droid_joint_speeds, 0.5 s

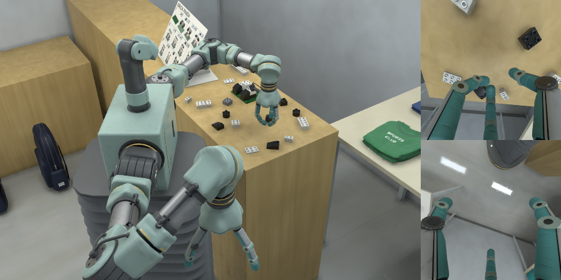R joints 170 81 -131 117 -136 165 117, 278 -441 1246, 0 0 -100, 89 46 0, 142, tips 0 -82 147, 71 41 147, -71 41 147. L joints 82 70 -81 114 -130 114 77, 418 380 1022, 0 1 -100, 33 94 1, 29, tips 0 45 147, 10 -6 146, -10 -6 146. Torso joints 436. Base. Camera 328 -1118 2048, -7 80 -59, 100 5 -5

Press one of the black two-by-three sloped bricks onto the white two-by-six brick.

[0.00, 0.00, 0.00, 0.01, 0.00, 0.00, 0.00, 0.00, 0.000, 0.000, 0.000, 0.000, 0.000, 0.000, 0.000, 0.000, 0.000, -0.09, -0.35, 0.00, -0.01, -0.10, -0.01, 0.64, 0.80, 0.000, 0.000, 0.000, 0.000, 0.000, 0.000, 0.000, 0.000, 0.000, 0.001, 0.000, 0.000, 0.000]
